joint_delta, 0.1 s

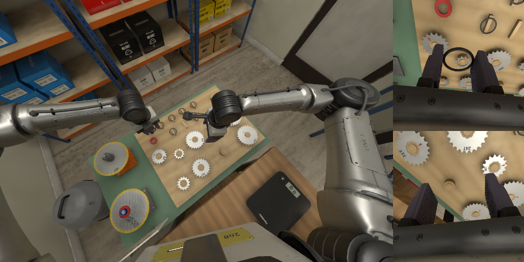R joints 80 40 -89 128 81 -81 3, 390 -98 201, 2 17 -99, 100 -9 0, 68. L joints 99 35 -115 113 89 -69 -80, 466 140 169, 1 0 -100, 41 -91 1, 41. Torso joints 393. Base. Camera 215 -11 688, 35 -7 -93, -19 -98 0

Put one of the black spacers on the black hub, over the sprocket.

R505500503501506497501500 L542586471565504496471490 T496 B500500500
